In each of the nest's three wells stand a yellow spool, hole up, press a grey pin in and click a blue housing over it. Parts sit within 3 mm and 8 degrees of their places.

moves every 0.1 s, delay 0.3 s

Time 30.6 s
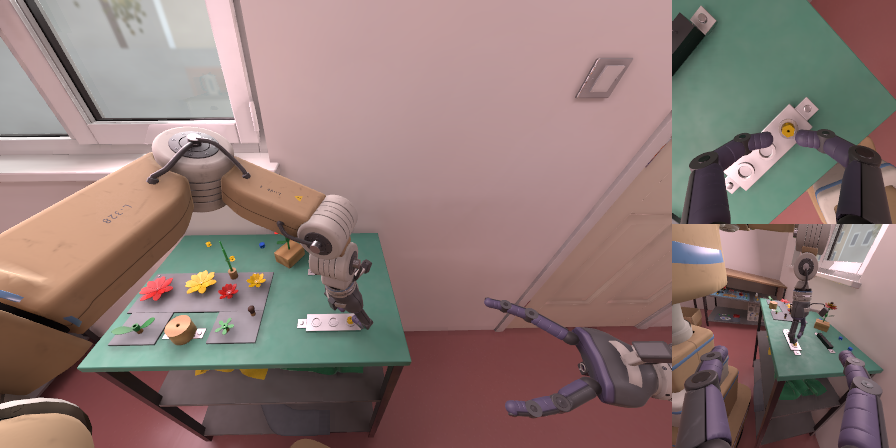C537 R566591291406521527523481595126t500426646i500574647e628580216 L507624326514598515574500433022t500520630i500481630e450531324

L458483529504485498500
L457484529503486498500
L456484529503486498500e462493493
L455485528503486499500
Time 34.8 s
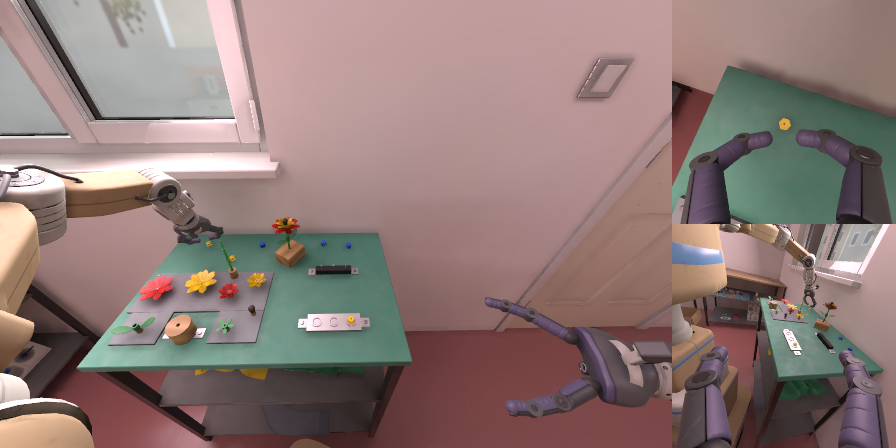C537 R566591291406522527523481595126t500426646i500574647e628580216 L391624393482588545593500538024t500521630i500480631e393540313

L498509503
L499505502
L500502500
hold
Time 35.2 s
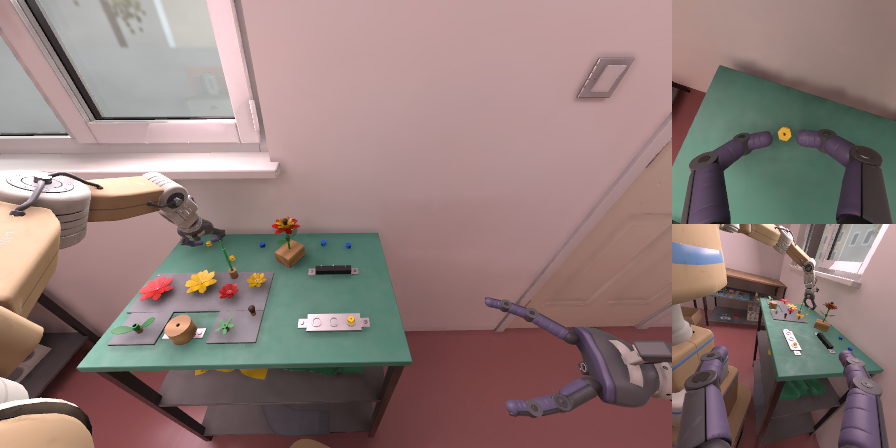C537 R566591291406522527523481595126t500426646i500574647e628580216 L390630396482588544593500538024t500521630i500480631e397544316

hold
hold
hold
hold
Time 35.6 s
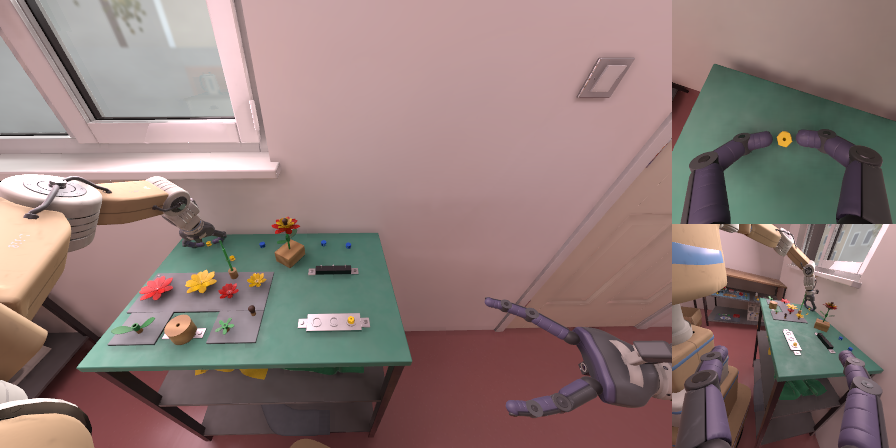C537 R566591291406522527523481595126t500426646i500574647e628580216 L389632397482588545593500538024t500521630i500480631e398545316

hold
Lt500494500i500505500
hold
Li500505500
Lt500497500i500505500
Lt500498500i500505500
Lt500502500i500501500
Lt500501499i500502498
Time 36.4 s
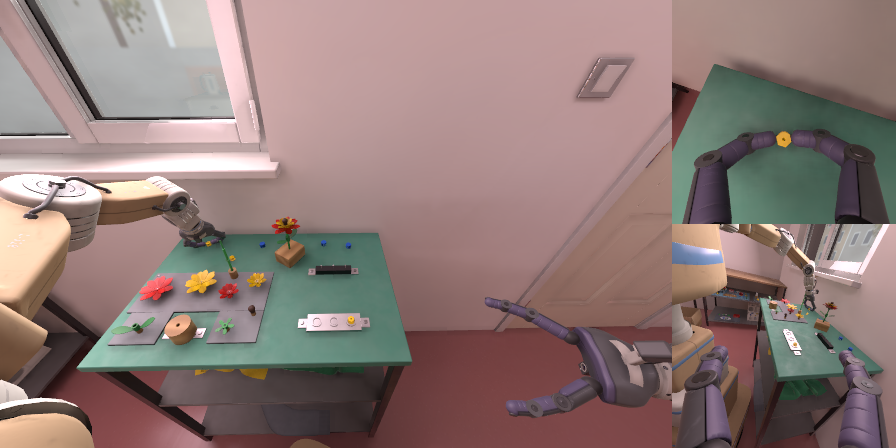C537 R566591291406522527523481595126t500426646i500574647e628580216 L389632397482588545593500538014t500515630i500485631e398545316

Li500501498
Lt500497499i500503499
hold
hold
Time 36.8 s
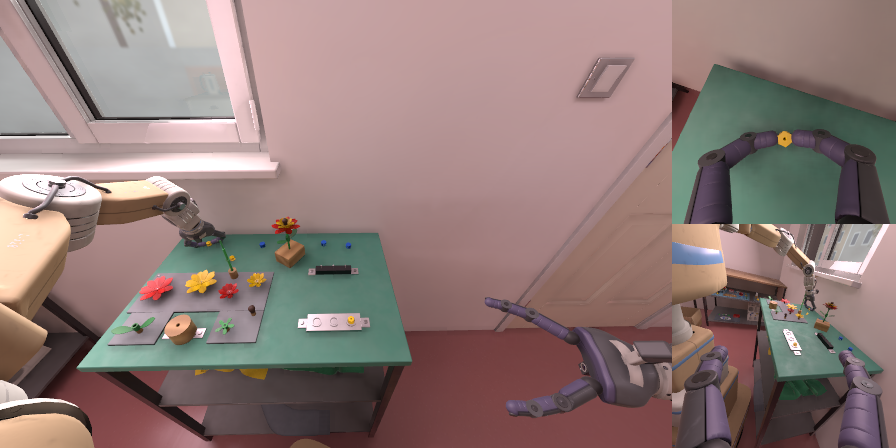C537 R566591291406522527523481595126t500426646i500574647e628580216 L389632397482588545593500538013t500516630i500487631e398545316

L501490498
L502481497t500499500
L509471493
L518464489500501500500
